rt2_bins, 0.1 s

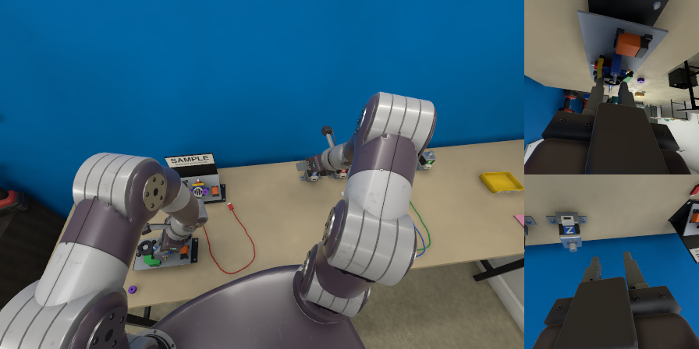R 435 -359 158, 60 20 -77, -14 98 15, 43. L 361 167 82, 15 59 -79, -97 25 0, 29. Base. Camera 11 -29 772, 57 -22 -79, -37 -93 0

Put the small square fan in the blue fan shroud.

0 128 128 128 128 128 128 139 128 128 127 128 128 128 255 128 128 128
